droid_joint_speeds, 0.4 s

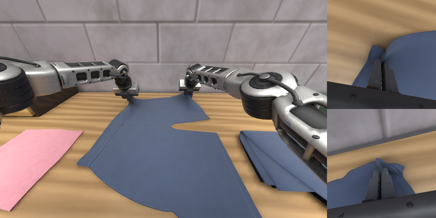R joints 99 3 -123 29 -77 47 -150, 756 -141 844, 65 -1 -76, -2 -100 0, 3. L joints 104 22 -111 59 -84 65 -145, 659 177 836, 39 -1 -92, -2 -100 0, 4. Torso joints 237. Base. Head 0 33. Camera 129 0 1130, 84 0 -54, 0 -100 0

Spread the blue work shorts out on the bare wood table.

[0.41, 0.23, -0.04, 0.60, -0.09, 0.11, 0.31, 0.98, 0.19, 0.13, 0.02, 0.29, -0.06, 0.06, 0.15, 1.00, 0.000, 0.000, 0.000, 0.000, 0.00, 0.00]
